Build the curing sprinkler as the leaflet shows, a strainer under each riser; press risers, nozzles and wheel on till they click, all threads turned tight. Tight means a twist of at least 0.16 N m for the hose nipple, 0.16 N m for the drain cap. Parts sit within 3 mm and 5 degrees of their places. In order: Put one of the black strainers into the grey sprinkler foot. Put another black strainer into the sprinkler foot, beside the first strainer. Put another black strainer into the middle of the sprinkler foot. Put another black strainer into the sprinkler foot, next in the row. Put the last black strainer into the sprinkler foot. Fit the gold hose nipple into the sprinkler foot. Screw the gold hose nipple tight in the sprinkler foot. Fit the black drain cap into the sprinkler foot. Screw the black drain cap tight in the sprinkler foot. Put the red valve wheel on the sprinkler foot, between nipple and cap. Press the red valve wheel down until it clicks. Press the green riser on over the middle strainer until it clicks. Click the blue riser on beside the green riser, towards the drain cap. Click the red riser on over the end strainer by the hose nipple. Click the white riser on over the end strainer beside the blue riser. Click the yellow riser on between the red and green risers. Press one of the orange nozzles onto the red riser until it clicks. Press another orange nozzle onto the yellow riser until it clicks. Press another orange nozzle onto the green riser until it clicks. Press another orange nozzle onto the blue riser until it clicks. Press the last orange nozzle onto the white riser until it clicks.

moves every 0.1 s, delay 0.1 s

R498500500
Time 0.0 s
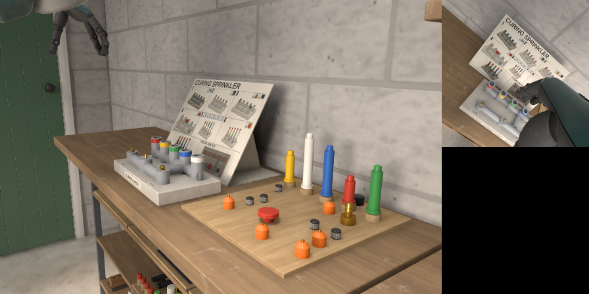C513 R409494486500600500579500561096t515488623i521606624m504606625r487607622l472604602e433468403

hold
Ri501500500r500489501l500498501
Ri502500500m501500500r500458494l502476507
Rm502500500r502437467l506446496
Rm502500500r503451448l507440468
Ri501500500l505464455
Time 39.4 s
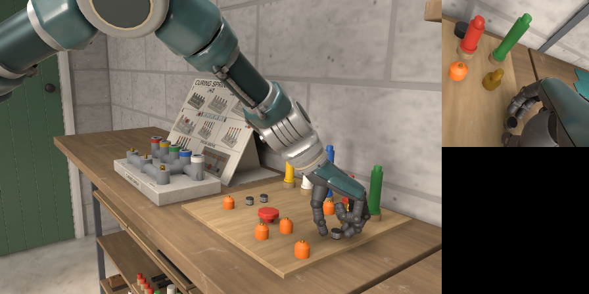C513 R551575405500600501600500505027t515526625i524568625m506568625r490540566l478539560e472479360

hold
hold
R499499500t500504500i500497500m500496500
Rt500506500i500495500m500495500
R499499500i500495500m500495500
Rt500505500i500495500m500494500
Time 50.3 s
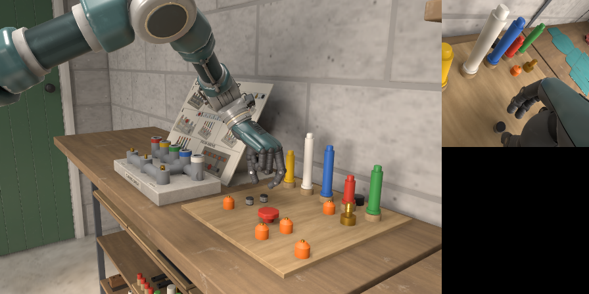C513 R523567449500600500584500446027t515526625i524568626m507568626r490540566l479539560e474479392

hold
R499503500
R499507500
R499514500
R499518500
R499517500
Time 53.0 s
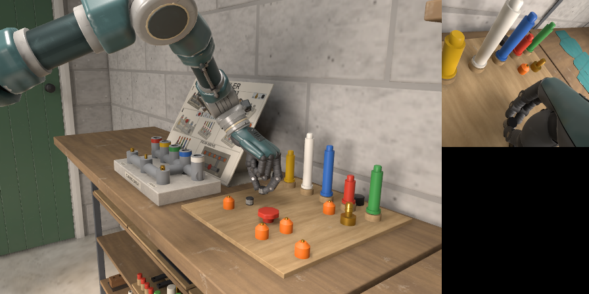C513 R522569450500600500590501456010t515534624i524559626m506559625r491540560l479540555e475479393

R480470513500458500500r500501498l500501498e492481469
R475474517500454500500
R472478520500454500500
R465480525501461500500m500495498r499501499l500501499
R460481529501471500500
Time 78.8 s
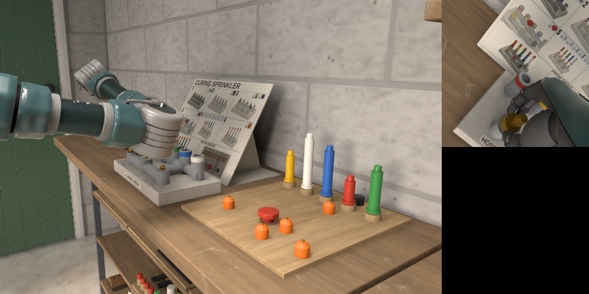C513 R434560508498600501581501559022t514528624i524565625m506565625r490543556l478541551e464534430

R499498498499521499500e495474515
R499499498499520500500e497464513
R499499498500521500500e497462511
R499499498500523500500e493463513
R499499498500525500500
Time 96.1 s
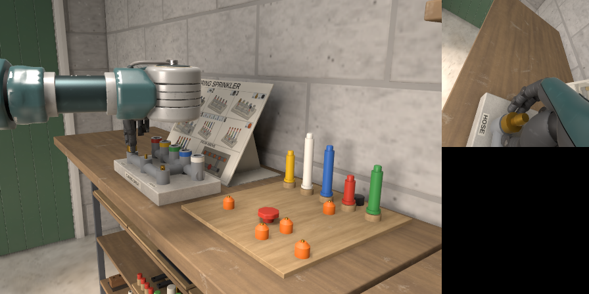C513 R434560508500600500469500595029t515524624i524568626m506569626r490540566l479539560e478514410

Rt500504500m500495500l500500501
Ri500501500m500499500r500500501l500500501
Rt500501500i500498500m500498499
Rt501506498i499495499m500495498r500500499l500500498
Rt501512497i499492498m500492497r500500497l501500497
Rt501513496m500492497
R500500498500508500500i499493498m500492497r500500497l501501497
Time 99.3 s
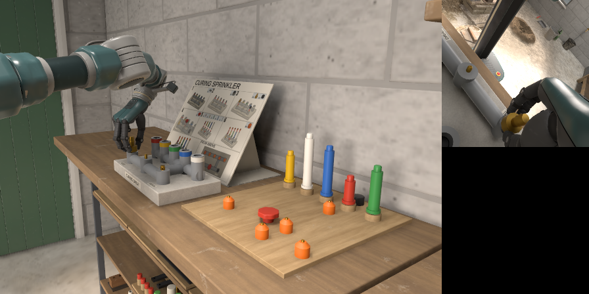C513 R434561509499600499433499425022t514528624i524565625m506566625r490543556l478542551e447501450

R499499498500547500500
R500499499500537501500
R499499499501523500500
R499499498501511500500
hold
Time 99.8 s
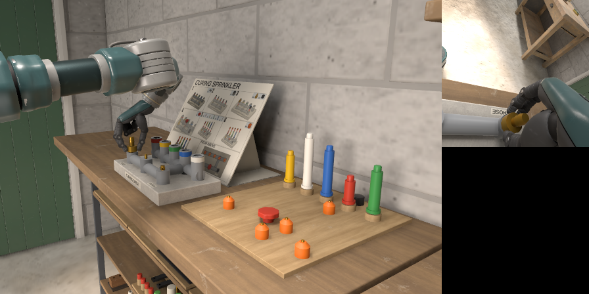C513 R434561508499600499401499486022t514529624i524565625m506566625r490543556l478542551e463504435

R499499499501500500500
hold
Rt502509498i499495499m500495498
Rt500503500i500499500m500498500
R499500499t500499500i500501500m500501500
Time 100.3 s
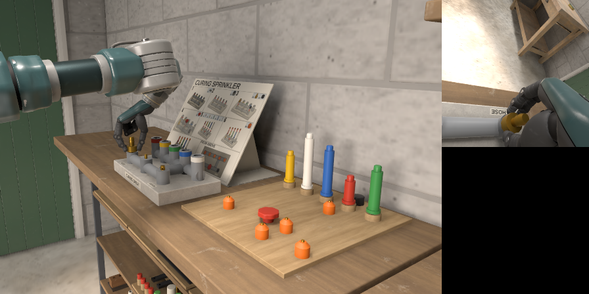C513 R434561508499600500400499491022t515528624i524565625m506566625r490543556l478542551e464504434

Rt500499500i500501500m500501500
Rt500498500i500502500m500502500
Rt500498500i500502500m500503500
R500499498t500494500i500507500m500506500r500499502l500499501
Rr500498504l500499504
Rr500497505l500499503
Rt500498500r500499506l501499505
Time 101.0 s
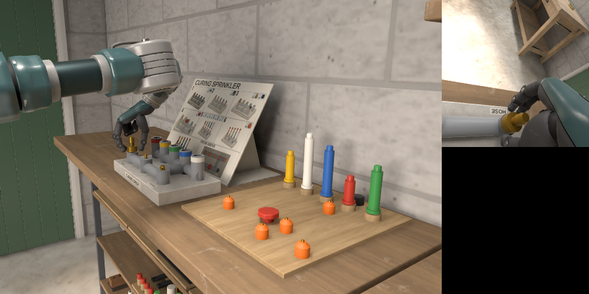C513 R434561509499600500400499491034t515523624i524571626m506572626r490543557l478541551e464504434

Rl500500503
Rr500501503l500500503
R499499498500498500500r500500502
R499499498500488500500
R499499499500476499500r500499501l501500501
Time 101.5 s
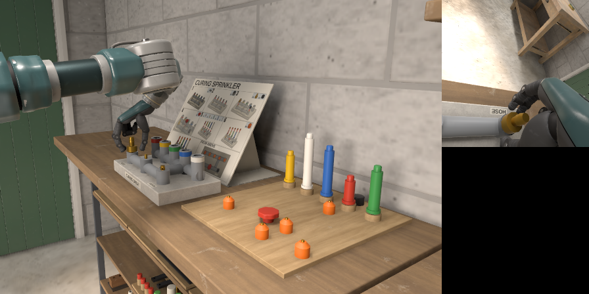C513 R434561508499600500401499490039t515520624i524574626m506573626r490541564l478540558e464504434

R498499500500462499500r500499501
R498499499500452500500
R498499498500447500500r500500501l500499501
R499499498500446500500
R499499498500446499500e463494525
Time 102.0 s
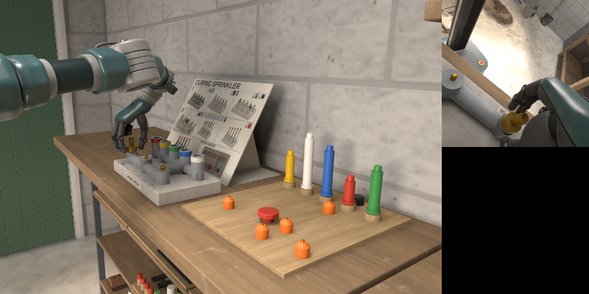C513 R434561509499600500428499431039t515520624i524574626m506573626r490540566l479540559e450503448

R499499498500445499500e469487518
R499498498500445499500
R499498497500446499500
R500499497500446499500e499485497
R500499498500446500500
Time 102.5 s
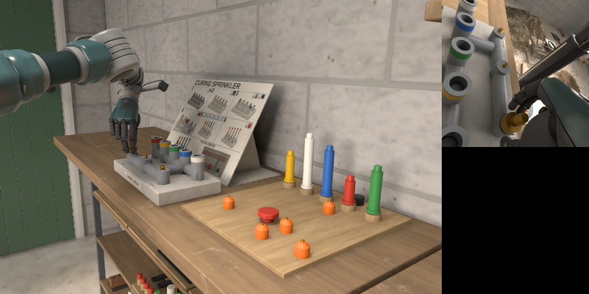C513 R433561509499600500505500400039t515520624i524574626m506573626r490540566l478539559e439498455

R499499499500446500500
R499499499500446500500
R499499498501446500500
R499499498501446500500e530503478
R499499498500446500500e535512474
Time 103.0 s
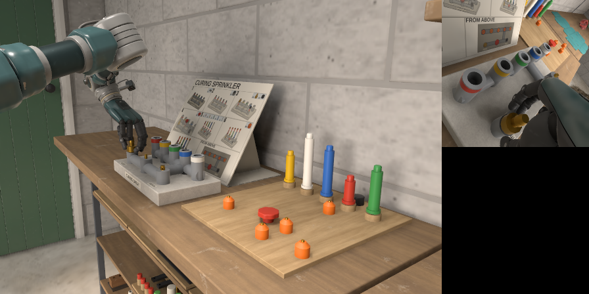C513 R434561509499600500584501446039t515520624i524574626m506573626r490540566l478539559e446491448

R500500499500446500500e537520471
R499499499501446500500e538526467
R499499498501447500500
R500499498501447500500e535529459
R500500498501446500500
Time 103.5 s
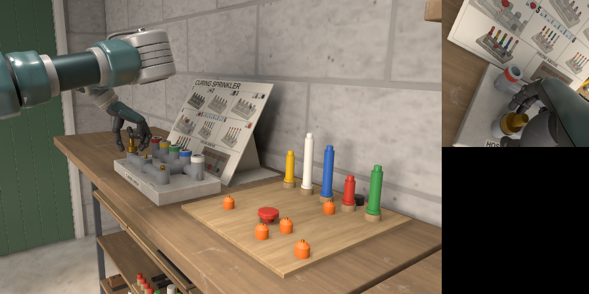C513 R434561508499600499589501545039t515520624i524574626m506573626r490540566l478539559e464500433

R501501498501446500500
R500500498501447501500
R500500499501448501500
R500500499501451501500
R500500499501459501500
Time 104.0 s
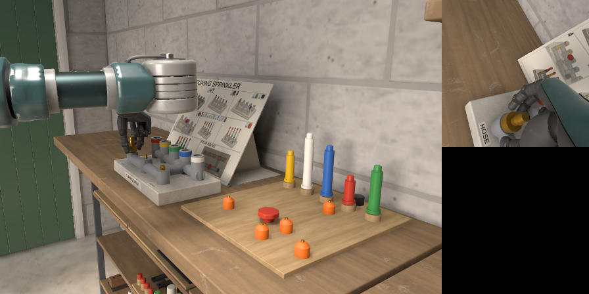C513 R434561508500600500526500597039t515520624i524574626m506573626r490540566l478539559e476512414

R500499500501468501500
R500499500500481501500
hold
hold
hold
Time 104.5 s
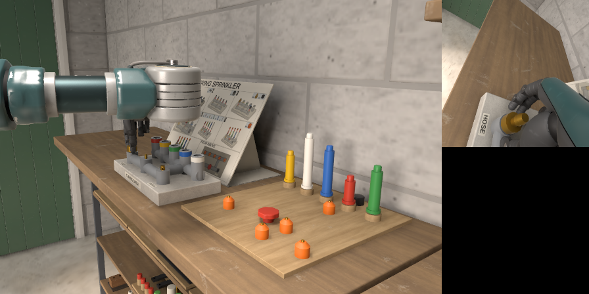C513 R434561508499600500469500595039t515520624i524574626m506573626r490540566l478539559e477514411

Rt500505500i500494500m501494500
Rt500510500i500489500
Rt500510500i500494500m500494500
Rt500504500i500495499m500494499
Rt501503499i499496499m500497499
Rt501513496i498491498m500494497r500500498l501500498
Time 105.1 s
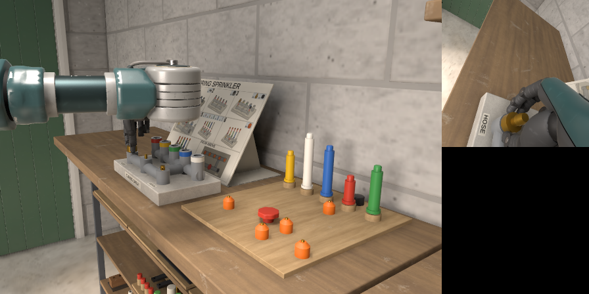C513 R434561508499600500470500595024t515527625i524566625m507566626r490540566l478539559e477514410

Rt502519494i498490497m499492496r500500497
Rr500500497l501500497
R499499498500505500500i499489497m500491497r500500497
R499500498500515500500t501518494r500500497l501500498
R499500498500527500500t502519494m500491497r500500497l500500498
R499500498499538499500i498489497r500500497l500500498
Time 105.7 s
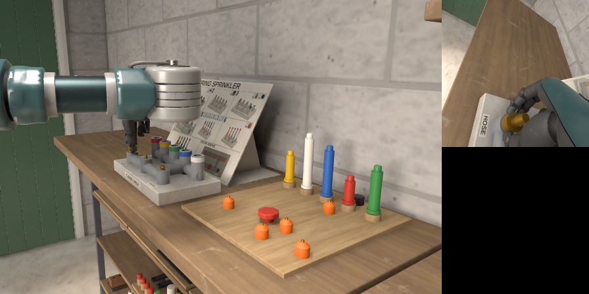C513 R434561508499600500478500598021t514529624i524564625m507566625r490540562l479539556e478514410

R500500498499546499500t503521493i498488496m499489496r500500497l500500498
R499499498500551499500t504524492i497486496m499487495r500501497l500501498
R499499498500554499500t504525491i497486495l500501498e482479535
R499499498500555499500
R500498498499555500500t504524491r499501499l500501499
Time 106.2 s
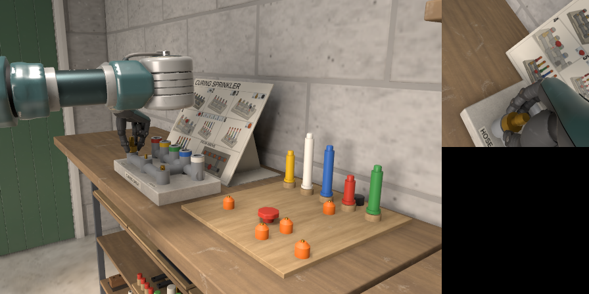C513 R434561508499600500554500584021t514529624i524564626m506566625r490541558l479540552e473509421

R500499498499554500500t503523492m499488496
R500498498499554500500
R499498498499554499500t502522492i498488496m500490496r500502499l500501499e466490537
R499499498500555499500t501521493m500491496
R499499498500555499500t501520494i498489497
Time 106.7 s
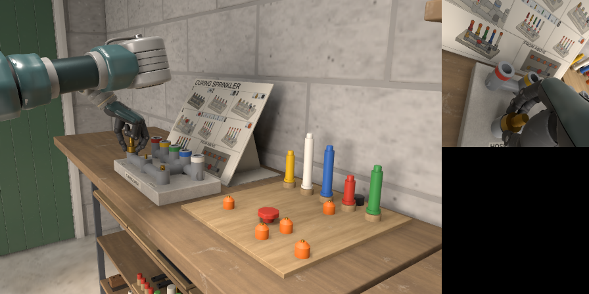C513 R434561508499600500600501506021t515529624i524564625m506565625r490542556l478541551e458501441

R500499498500554500500t501519494m500492497e470498525
R500499498500554500500e471494521
R500498498500554500500t501519494i498490497e472493519
R500499497500554500500i498491497e476495515
R500499498500554500500e480498511
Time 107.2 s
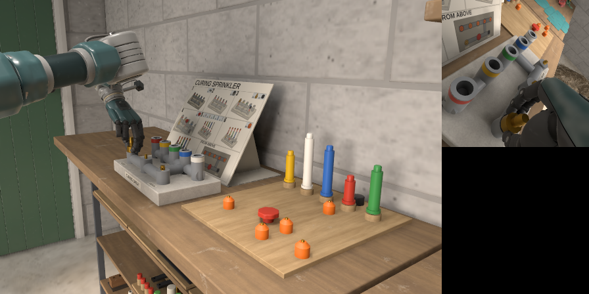C513 R434561509500600500562500422021t515528624i524563625m507565625r490543556l478542551e443499452

R500498498501554500500
R499499498501554500500
R499499498501554501500t503521494i499490497
R500499498501554501500
R500499498501554500500e525503483
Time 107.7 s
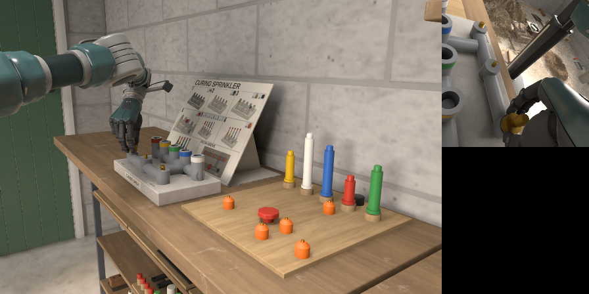C513 R434562508500600500473500404021t514528624i524563625m507565625r490543556l478542551e441501454

R499499498500554500500
R499499498500555500500t507519494i498492497
R499499499501552500500t509518495i498494498e541508463
R499498499501542500500t511517495m499489496
R498498500501530501500t512516495
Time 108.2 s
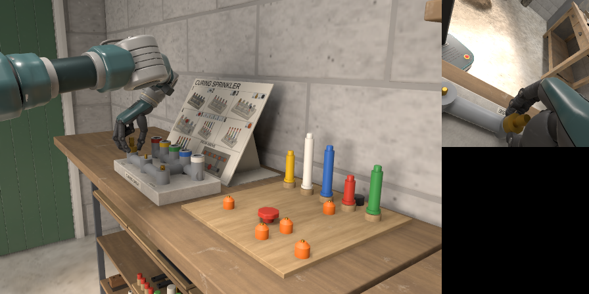C513 R434561508500600500407500464020t508530623i525561625m507567626r490543556l478542551e458502440

R498499501501516501500t513516495
R498498501501506500500
Rt509518495i497493498m499486495
Rt502520494i497492498m499484494
Rt501519494m499485494
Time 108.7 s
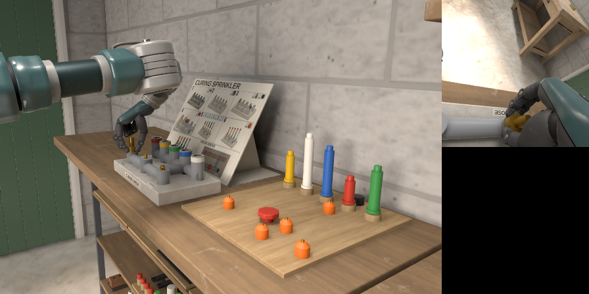C513 R434561507499600500400499490017t519531623i525560625m507567626r490543556l478542551e464504433

R498499503t500508498i499497499m500493498
Rt500499500i500501500m501500500
R498500503i500502500m500501500
Rt500499500i500502500m500502500
R500496501t499499499i500501499m500503500
R500488499t499498499i500502499m500504500
R500477497500496499500t497494499i500509499m500504499r500498504l500498504
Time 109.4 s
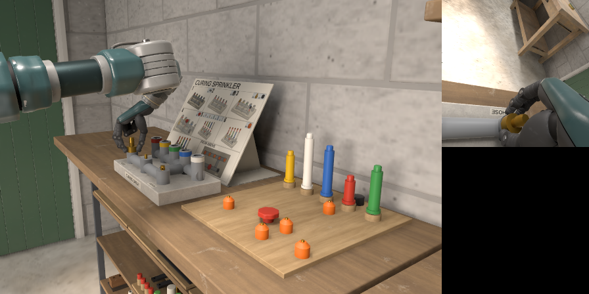C513 R434561509499600500400499491025t520527624i525564625m507569626r490543556l478542551e464504434

R501468494500490498500t495493500i499509499r500499504l500499503
R503470492499477497500t496496501i498507501r500498507l501498506
R505480489499464495500i499502501l501500503
R505490487498456494500r500499505l500500503
R506495486498453493500i500499500r500500502l500500502
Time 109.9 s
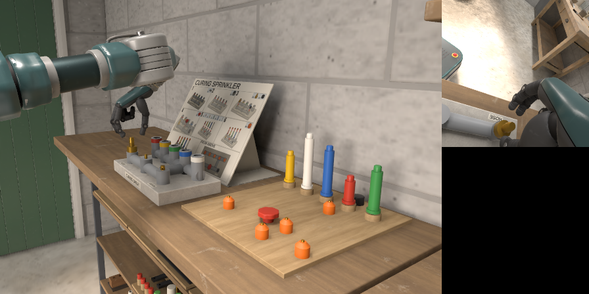C513 R435549506503600501407503463039t515520624i524574625m507573625r490540563l479540556e460500438

R506497487498452493500r500500502
R506499488498452493500e484488511
R505499488498452493500l500500501e486478506
R505499488498453493500e491478501
R505499488498453494500e497483497
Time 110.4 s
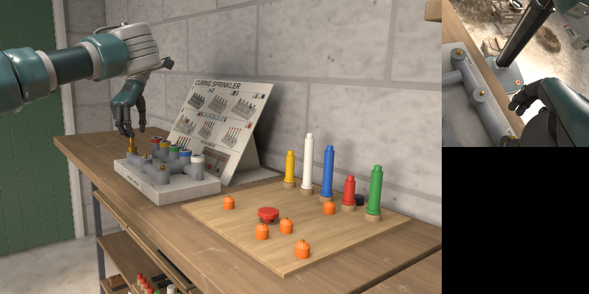C513 R439548501512599506464509407038t515520624i524573625m507573625r490540566l478540559e452494444

R506500489498453494500l501499501e503490493
R506500489498453494500e509493488
R506500489499453493500
R506499489499453493500
R506500489499454494500
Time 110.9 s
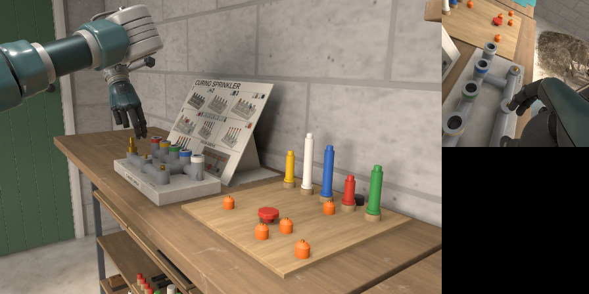C513 R442548496514598515545507411038t515520624i524573625m507573625r490540566l479539560e456488439

R506500489498454494500
R506501489498453494500e530528470
R506501489499453494500e533544465
R507501488499454494500e533553459
R511500485499455494500
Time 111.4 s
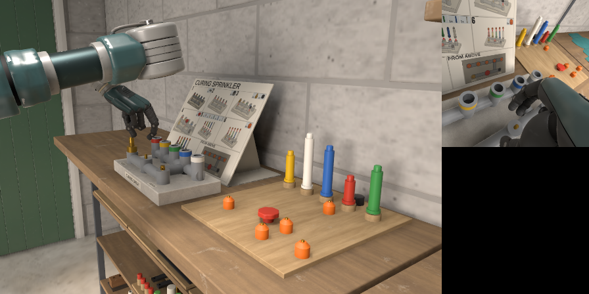C513 R446548492508597523596498473038t515520624i524573625m507573625r490540566l479539560e470499425

R513499482499456494500
R521500473500467495500e518552435
R530500462500482497500
R537501454500495499500e505534432
R539501452500501500500e501519431
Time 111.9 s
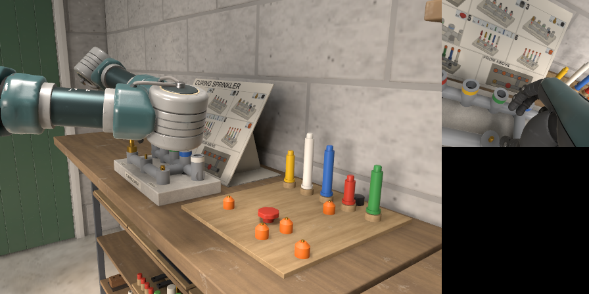C513 R455548480501597525593490534038t515520624i524573625m507573625r490540566l479539560e480525396

R541500451500505500500e497507432
R542498452500506501500
R544498454499507501500
R545498456499507501500e484514452
R547496458498508501500e485511459
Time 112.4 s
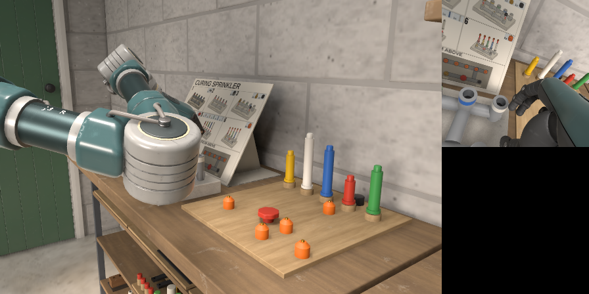C513 R474548459502597525595491529038t515520624i524573625m507573625r490540566l479539560e478532363

R548494461498509501500e486510468
R550492464497509501500e490503477
R552490468497508501500e493499484
R555489472496507501500e498494491
R556487476497507501500e502491499
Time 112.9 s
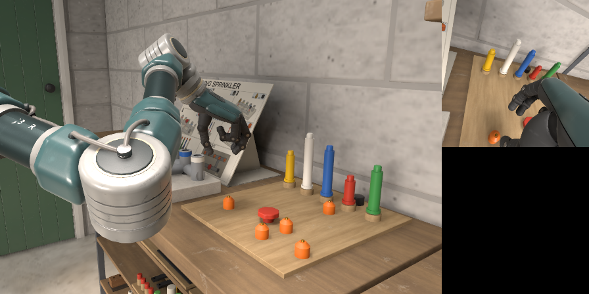C513 R503545437503598521599494515038t515520624i524573625m507573625r490540566l479539560e472535348

R557486481497507500500e506488506
R558484487497506500500e510484514
R559482494497504500500e513482522
R560482502497503499500e515480530
R560483510e516478537
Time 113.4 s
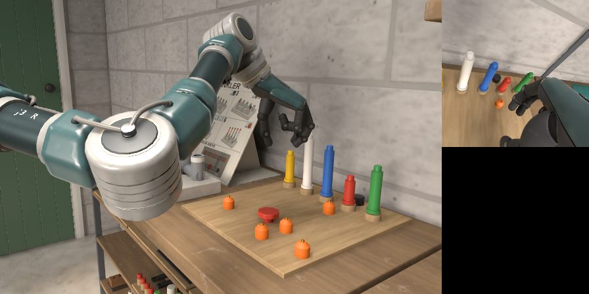C513 R533538428502599515600497505038t515520624i524573625m507573625r490540566l479539560e475529352

R559484518498501499500e516477548
R556489524e514477555
R553496528e510477559
R547512528e505484557
R540530526e500491552
